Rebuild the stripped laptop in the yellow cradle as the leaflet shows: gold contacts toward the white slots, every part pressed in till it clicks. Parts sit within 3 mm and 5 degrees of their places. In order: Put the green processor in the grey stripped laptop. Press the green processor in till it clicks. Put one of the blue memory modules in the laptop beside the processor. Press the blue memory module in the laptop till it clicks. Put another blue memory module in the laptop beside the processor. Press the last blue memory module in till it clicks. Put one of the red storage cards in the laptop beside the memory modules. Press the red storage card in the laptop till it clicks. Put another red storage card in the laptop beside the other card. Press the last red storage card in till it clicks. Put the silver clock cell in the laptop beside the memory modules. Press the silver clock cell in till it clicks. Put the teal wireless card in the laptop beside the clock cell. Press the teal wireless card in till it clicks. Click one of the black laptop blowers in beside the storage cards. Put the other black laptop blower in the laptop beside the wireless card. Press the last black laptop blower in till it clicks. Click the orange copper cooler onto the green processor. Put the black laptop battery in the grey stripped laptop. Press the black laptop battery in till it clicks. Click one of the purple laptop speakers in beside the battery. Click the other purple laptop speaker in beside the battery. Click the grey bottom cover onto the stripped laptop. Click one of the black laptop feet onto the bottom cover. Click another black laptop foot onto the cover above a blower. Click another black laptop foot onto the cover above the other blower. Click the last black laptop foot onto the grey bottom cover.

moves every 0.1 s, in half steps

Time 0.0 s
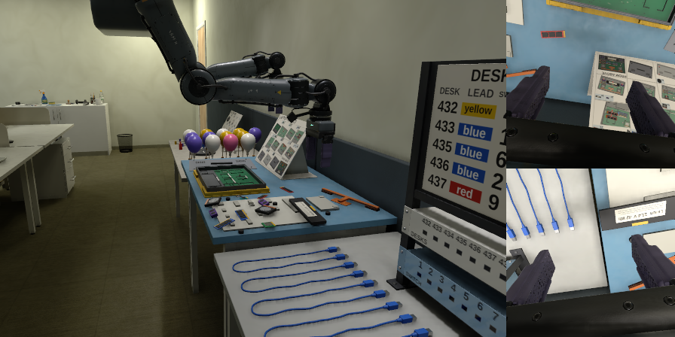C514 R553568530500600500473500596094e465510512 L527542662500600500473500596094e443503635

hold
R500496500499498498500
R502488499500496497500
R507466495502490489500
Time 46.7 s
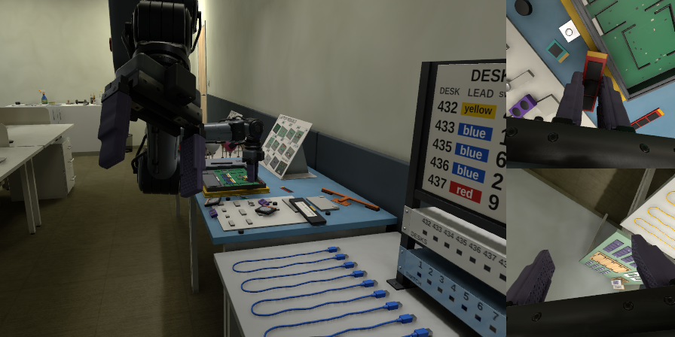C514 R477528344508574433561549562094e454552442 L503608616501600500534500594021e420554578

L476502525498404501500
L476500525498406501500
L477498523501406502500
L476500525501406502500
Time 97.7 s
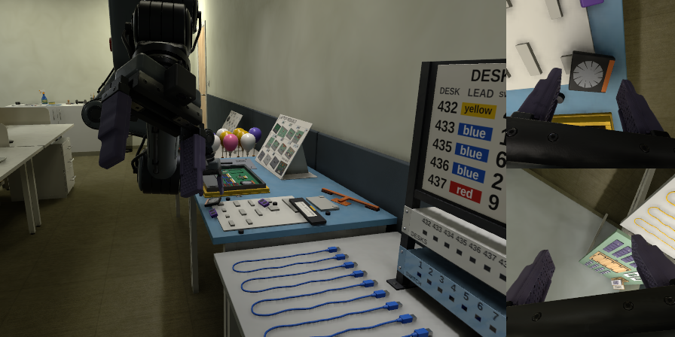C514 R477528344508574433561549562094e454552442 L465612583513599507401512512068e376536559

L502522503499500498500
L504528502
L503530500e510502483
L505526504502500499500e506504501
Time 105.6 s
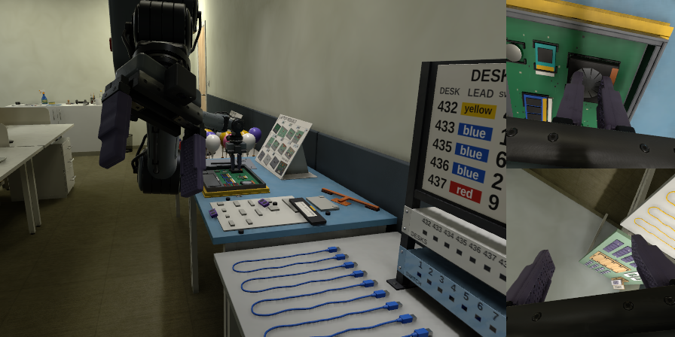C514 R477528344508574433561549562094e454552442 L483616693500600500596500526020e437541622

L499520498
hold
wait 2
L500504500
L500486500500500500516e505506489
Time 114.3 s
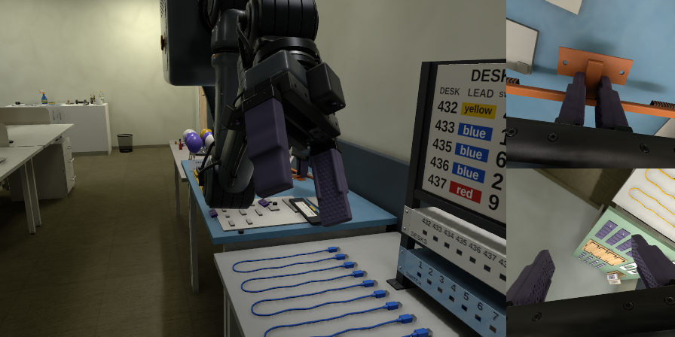C514 R514528323508574433561549562094e491552421 L552606627501600500455501590017e482551572

L401500568501508502500
L402500570500508500500
L403500567500510500500
L403500567501510502500
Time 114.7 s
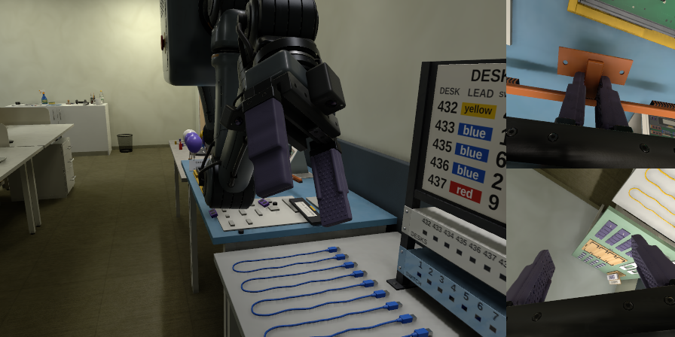C514 R514528323508574433561549562094e491552421 L531606642500600499462501593017e474552572

L403500567501510502500
L401498568500508500500
L403498567502508499500
L406500564502510499500
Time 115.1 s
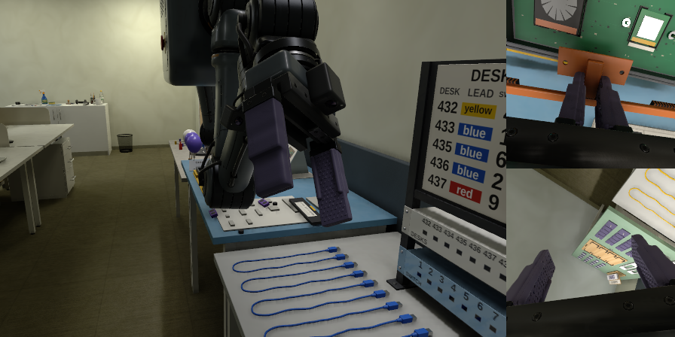C514 R514528323508574433561549562094e491552421 L509606657501600500469500595017e471552574

L412502560501508502500
L433510548501506502500
L456518531500504500500
L478520513
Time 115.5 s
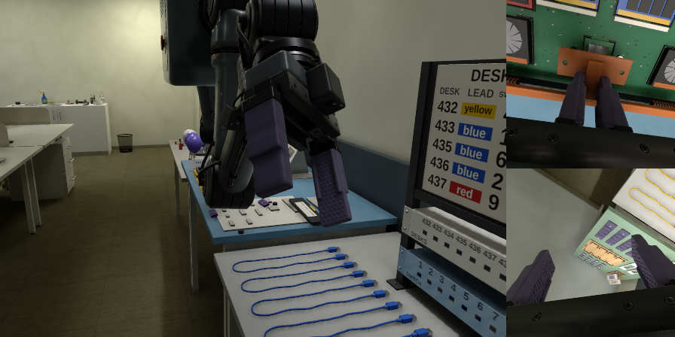C514 R514528323508574433561549562094e491552421 L496609666501600499473501596017e469551579

L492514506
L498506501501500502500
L500502500
hold
hold
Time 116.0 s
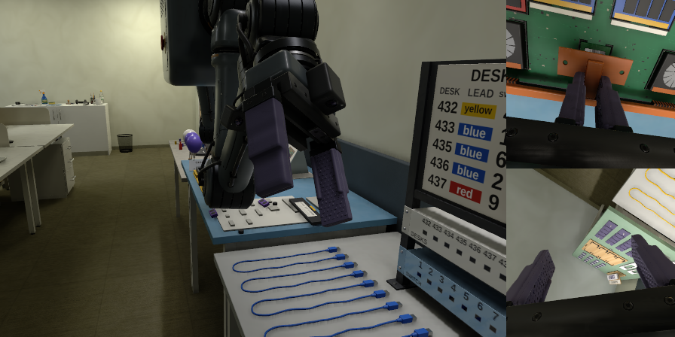C514 R514528323508574433561549562094e491552421 L495610666500600500473500596017e469551580

L500502500
L500506500
L500510500
L502514499499500498500
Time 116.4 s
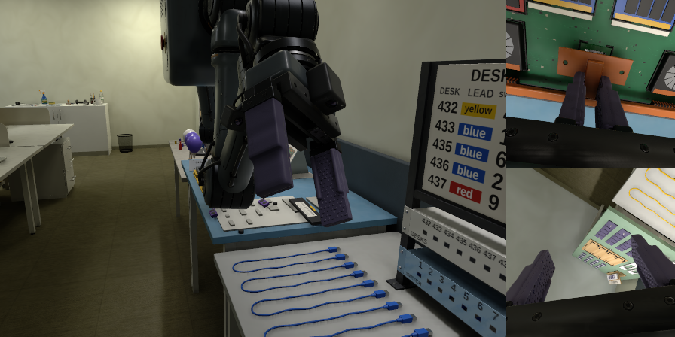C514 R514528323508574433561549562094e491552421 L495612666500600500473500596017e469551580

L502516499
L500518500
L498514501
L500512500
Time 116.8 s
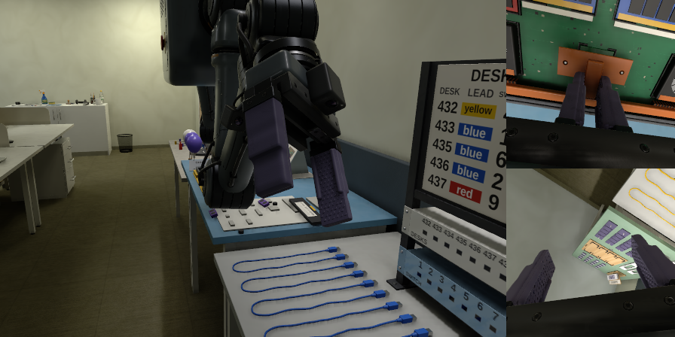C514 R514528323508574433561549562094e491552421 L495615666501600499473501596017e469551580

hold
L500502500
L500502500
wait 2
L500510500
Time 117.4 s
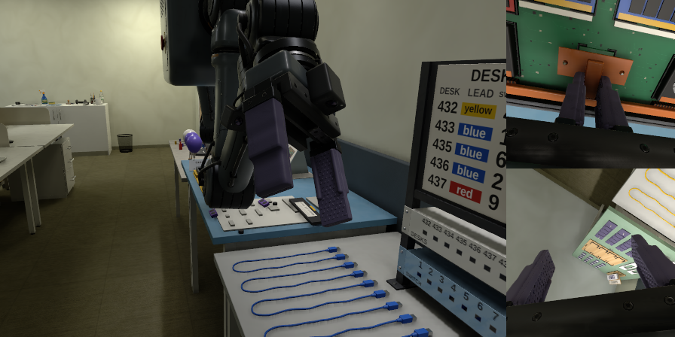C514 R514528323508574433561549562094e491552421 L495616666501600499473501596017e469551580

L500516500
L500520497
L500524497
hold
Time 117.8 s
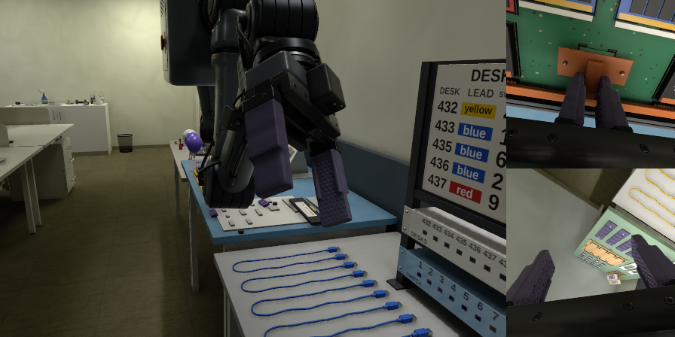C514 R514528323508574433561549562094e491552421 L496617666501600499473501596018e469551581

hold
L500508500
L500498500
L500496500
hold
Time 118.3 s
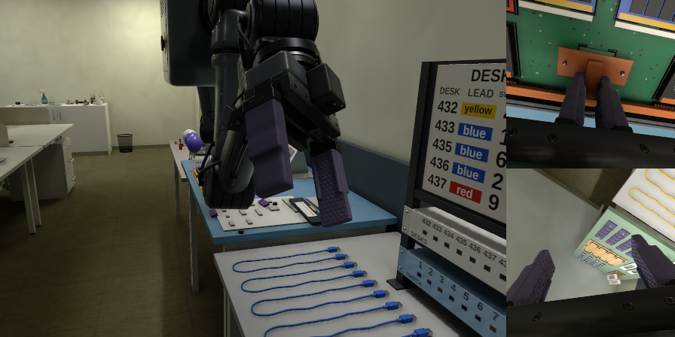C514 R514528323508574433561549562094e491552421 L496617666501600499473501596017e469551581

hold
hold
L500498500502500499510
L500498500502500499508
hold
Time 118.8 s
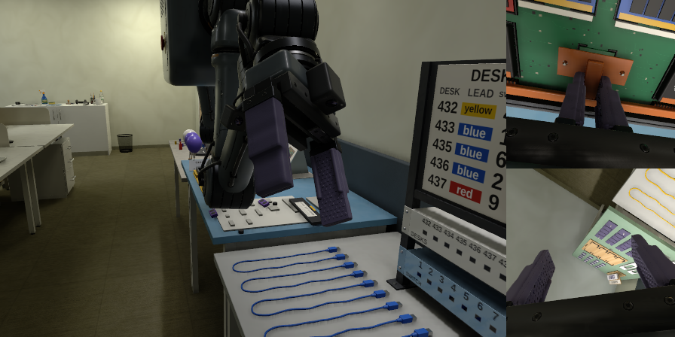C514 R514528323508574433561549562094e491552421 L496617666501600500473501596017e469551580

hold
hold
hold
L500502500
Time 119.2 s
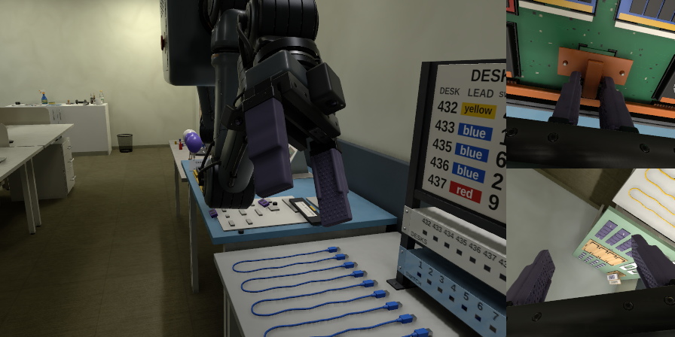C514 R514528323508574433561549562094e491552421 L496616666501600500473500596025e469551580

hold
hold
hold
L502490499
L504478495500498500540
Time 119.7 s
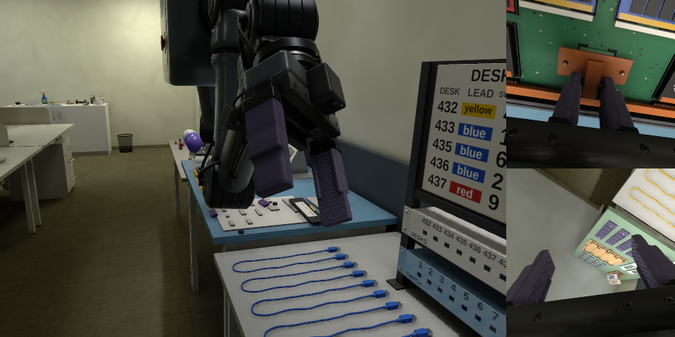C514 R514528323508574433561549562094e491552421 L496616666501600500473500596025e469551580

L510464480500492500540
L519458462498484501540
L536472433500472503540
L549488411501462502500
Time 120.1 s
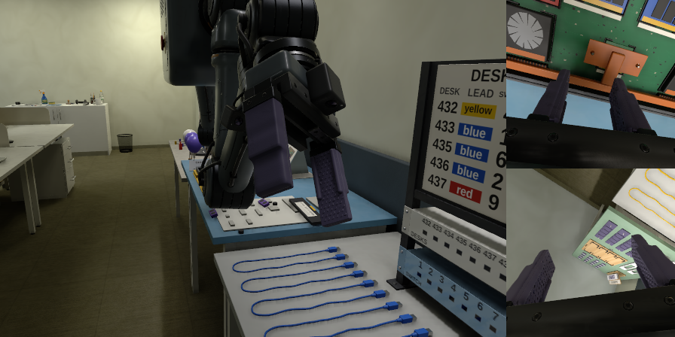C514 R514528323508574433561549562094e491552421 L500608658500600500461500592057e468553573

L555498395498456501500
L556502392498454501500
L557502393500454500500
L558500392499454498500e464500469
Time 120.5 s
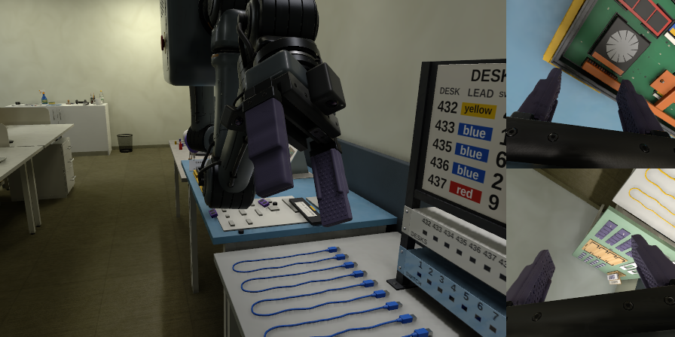C514 R514528323508574433561549562094e491552421 L512608634499600501432499573068e461554560

L560500391499454498500
L559500394500454500500
L558500395498454501500
L558500392497454500500
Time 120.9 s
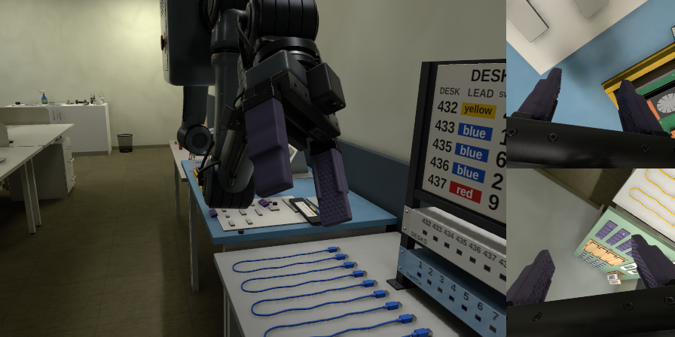C514 R514528323508574433561549562094e491552421 L525608610499600500411499545068e453554560

L559500394499454498500
L558500392500454500500
L559500394500454500500
L559500394502454499500
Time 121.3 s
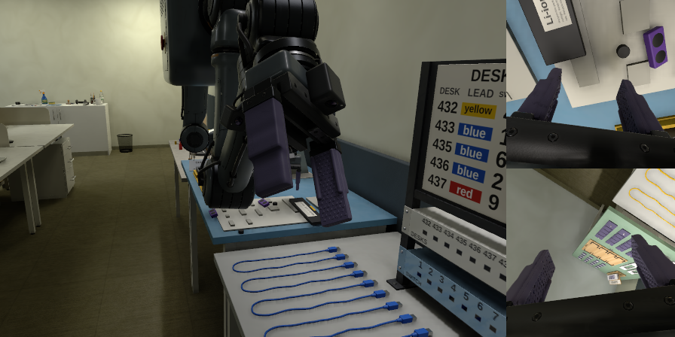C514 R514528323508574433561549562094e491552421 L536608589499600501401499515068e454553565

L561500395504454499500
L555500402507456503500
L546500420508464501500
L534502441507474500500
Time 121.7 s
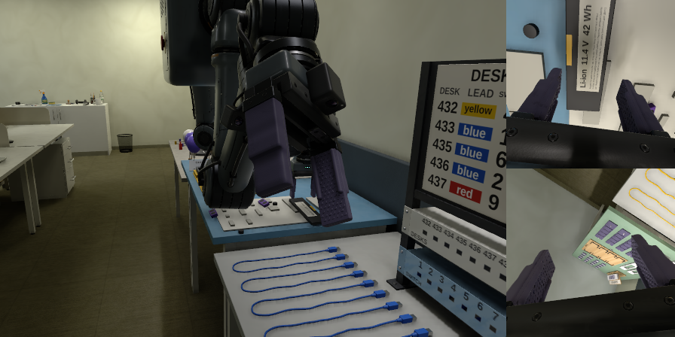C514 R514528323508574433561549562094e491552421 L549608565498600506402499478068e467553572

L520506466503486500500
L510508486500494500500
L502506496
hold
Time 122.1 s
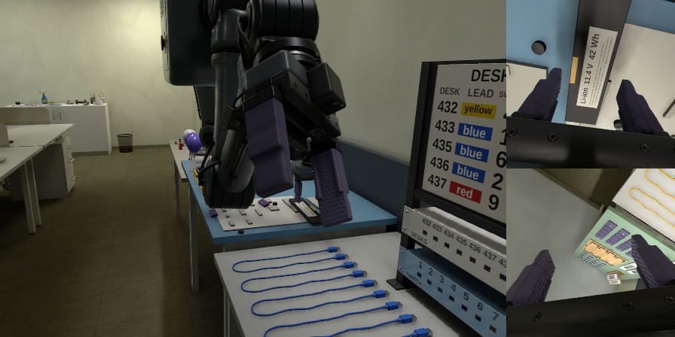C514 R514528323508574433561549562094e491552421 L552609560497600507404500471068e471553571

hold
hold
L501506502
L500512503501500502500
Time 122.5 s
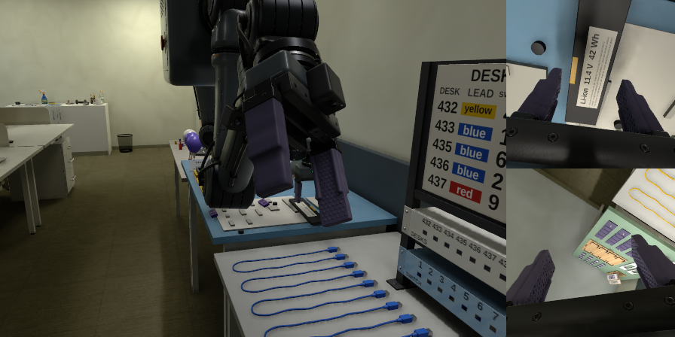C514 R514528323508574433561549562094e491552421 L552610560498600507404500472068e471553570

L498522504
L501530504
L498534501
L498528501
